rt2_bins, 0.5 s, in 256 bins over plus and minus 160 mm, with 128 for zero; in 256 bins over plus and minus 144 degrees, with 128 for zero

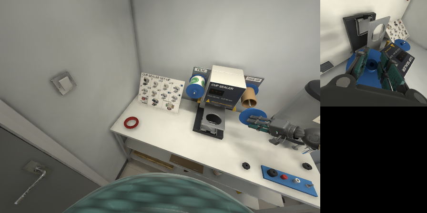R 575 -494 297, 71 45 -54, 27 53 80, 31. Base. Camera 131 5 842, 70 5 -72, 7 -100 0

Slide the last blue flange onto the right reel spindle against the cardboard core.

0 137 125 130 124 125 130 254 128 128 128
